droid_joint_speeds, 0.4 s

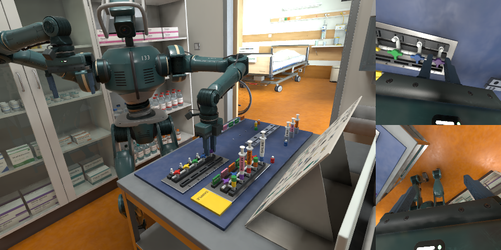R joints 130 52 -102 115 -60 98 -117, 359 -208 313, 0 0 -100, 0 -100 0, 110. L joints 88 49 -102 98 -93 77 82, 472 239 55, 0 0 -100, -54 84 0, 27. Torso joints 385. Base. Camera 1189 11 465, -91 19 -37, 23 97 -7

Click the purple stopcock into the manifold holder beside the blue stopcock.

[-0.01, -0.01, 0.00, -0.02, 0.00, 0.00, -0.01, 0.00, -0.04, -0.03, -0.03, -0.05, -0.02, -0.05, -0.02, 1.00, -0.001, 0.000, 0.000, 0.000]
